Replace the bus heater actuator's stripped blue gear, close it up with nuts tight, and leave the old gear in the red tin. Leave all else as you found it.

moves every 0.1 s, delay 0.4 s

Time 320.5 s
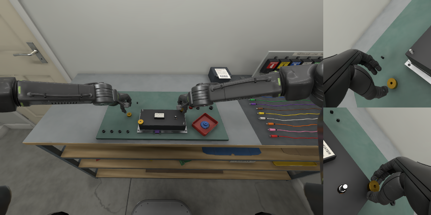C548 R526615352500600500477500597022t513520604i521554606m505555606r492534556l482533550e592535299 L456619356500600500475500403034t512484604i519438605m505437606r492466555l482467549e393543294 E500549

Rm499494498r500500498
Ri499494498r500500498l500500498
hold
Rt500511497r500500498l500500498 L501499499
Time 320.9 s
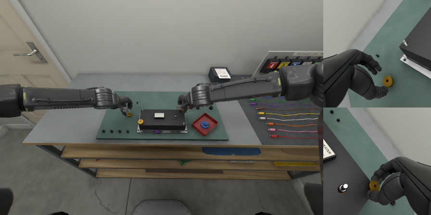C548 R526615352500600500477500597020t513523604i520555605m506555605r492533553l482533548e592535299 L455622356500600500472500404034t512484604i519438605m505437606r492467556l482467549e393545294 E500549

Rt501512497i499494498m500494498r500500498 L502500500
Rt501514496i499493498m500493497r500500498l500500498
Rr500501498l500500498
hold
Rm500493498l500501499
hold
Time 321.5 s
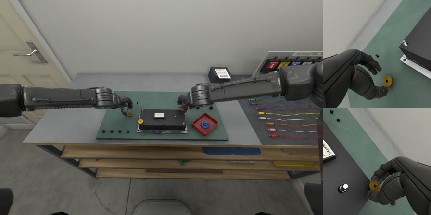C548 R526615352500600500477500597019t513522604i520554605m505555605r492533550l482534545e592535299 L456622357500600500472500404034t512484604i519438605m505437606r492467556l482467549e394545295 E500549

Rr499501499
R501499499500504500500
R501499499500510500500
R500499499500521500500
R501499499500532500500t500511497i498494498m500494497r500501499
R501499499500540500500t500509498i499495499m500494498e476506514
R501500499501544500500t502508498i499496499e469503516
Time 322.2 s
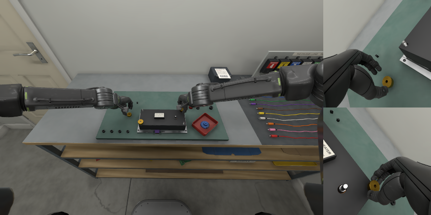C548 R526615352500600500479500598019t513523604i521554605m505555605r491535547l482535543e591535300 L456622357500600500472500404034t512484604i519438605m505437606r492467556l482467549e394545295 E500549

R500499498501540500500t503509498m499495498e465497515
R500499498501531500500t505509498i499495498e470493511
R500499499500523499500t506511498m499494498e474491508
R501499499500518499500t506512497i498494498m500493497e477491506
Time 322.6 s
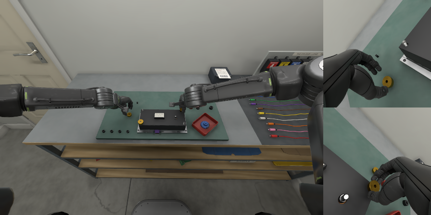C548 R526615352500600499509501600019t511523604i520554605m506555605r491536547l482535543e587537302 L456622357500600500472500404034t512484604i519438605m505437606r492467556l482467549e394545295 E500549

R501499499500516500500t507513496i498494498m500492497e479492505
R501499499500516500500e481492504
R501499499500516500500i498493498e482492503
R500499498500516500500e481493503
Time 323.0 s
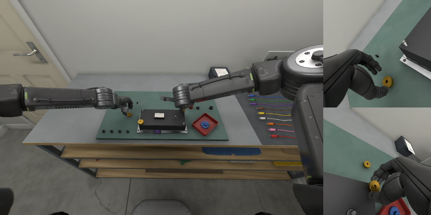C548 R526615351500600500547500588019t510523604i521554605m505555605r491536547l482535543e578535306 L456622357500600500472500404034t512484604i519438605m505437606r492467556l482467549e394545295 E500549

R500499499500515500500e480493503
R499499499500515500500t508513497m500494498e480495503
R500499499500515500500e481494502
R500499499500516500500e481495502
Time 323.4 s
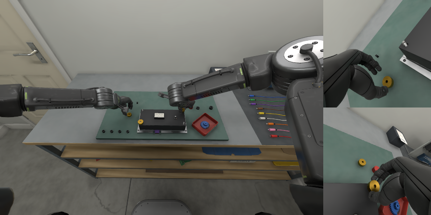C548 R526615352500600500563500578019t510523604i520554605m505555605r491536547l482535543e571532308 L456622357500600500472500404034t512484604i519438605m505437606r492467556l482467549e394545295 E500549

R500499499500516500500t505511497m500494498e481494501
R500499499500516500500t505513496m500493497
R500499499500515500500e485501502
R501499498500515500500
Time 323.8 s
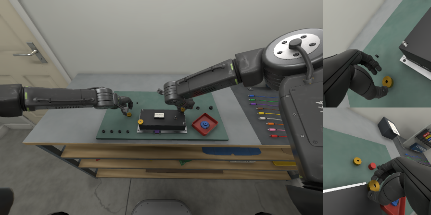C548 R526615351500600500576500566019t513523604i520554605m505555605r491536547l482535543e565530308 L456622357500600500472500404034t512484604i519438605m505437606r492467556l482467549e394545295 E500549

R501499498500516500500t502512497m499491497e486500501
R501499497500516500500
R501499497500521499500t500511497e476497500
R502500497500531499500e468496499
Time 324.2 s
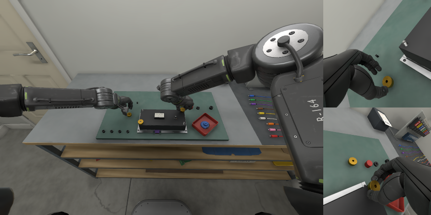C548 R526615352500600500586500551018t515524604i520553605m506556605r491536547l482535543e560528309 L456622357500600500472500404034t512484604i519438605m505437606r492467556l482467549e394545295 E500549

R502500497500531500500e467496498
R501499497500522500500
hold
hold
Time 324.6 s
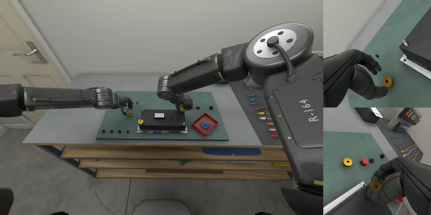C548 R526615352500600500594500533018t515524604i520553605m505556606r491536547l482535543e555528309 L456622356500600500472500404034t512484604i519438605m505437606r492467556l482467549e394545294 E500549

hold
hold
Rt502509498i499495499m500494498
Rt501503499i500498499m500498499
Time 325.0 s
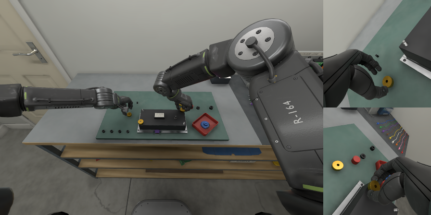C548 R526615352500600500600500506018t513523604i520553605m505556606r491536547l482535543e547526309 L456622356500600500472500404034t512484604i519438605m505437606r492467556l482467549e394545294 E500549

Rt500499500i500501500m500501500
Rt500499500i500501500m500501500
Rt500498500i499502500m500502500
Rt500498500i500502500m500502500
Rt500495500i500506500m500506500r500499501l500500501
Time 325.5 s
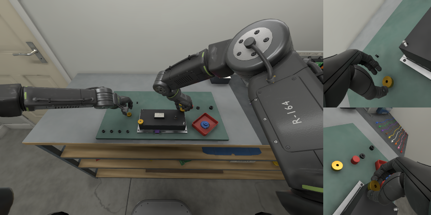C548 R526615352500600500600500506020t513523604i521554605m505556606r491536547l482535543e547526309 L456622356500600500472500404034t512484604i519438605m505437606r492467556l482467549e394545294 E500549

Ri500507500m500505500l501498502
Ri500505500r500499505l500498504
Rr500499504l500499503
Rl500500502
Rr500498503l501500501
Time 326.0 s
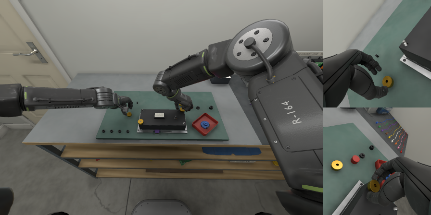C548 R526615352500600500600500506029t513519604i520559605m505561606r491535547l482535543e547526309 L456622357500600500472500404034t512484604i519438605m505437606r492467556l482467549e394545295 E500549

Rr500499503l501500501
Rl500500501
Rl500500501
Rr500501501l500500501
Rl500500501
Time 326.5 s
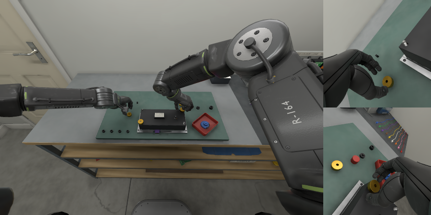C548 R526615352500600499600500506034t513517604i520563605m505563606r492534552l482533547e547526309 L456622357500600500472500404034t512484604i519438605m505437606r492467556l482467549e394545295 E500549

Rr500501501l500500501
Rr500500501l500500501
hold
Rl501500501
hold
hold
R502499498
R503499498
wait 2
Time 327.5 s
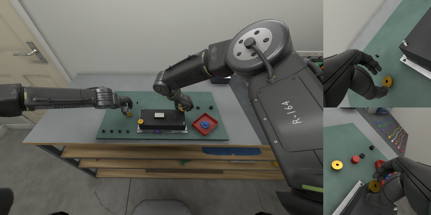C548 R526615352500600499600500506034t513517604i520563605m505563606r492534556l482533550e547526309 L456622357500600500472500404034t512484604i519438605m505437606r492467556l482467549e394545295 E500549

hold
hold
R501500499500499500500t500501500i499499500m500498499
R501500499500494500500t501506500i499496500m500495499r500500498l500500499
R500499499500481500500t500501500i500499500m500498499r500500499l500500501
